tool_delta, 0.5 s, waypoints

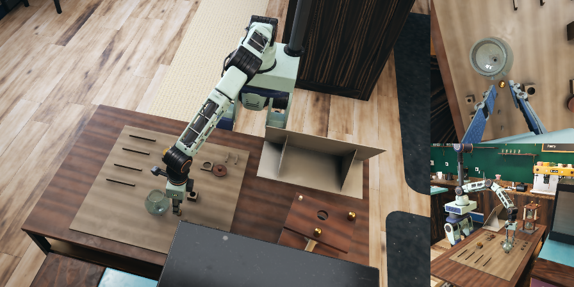R -118 1184 665, -7 100 2, 15 -1 99, 36. Base. Camera 2060, 1 78 63, 100 -1 0

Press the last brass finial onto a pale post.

R497498538501500500500
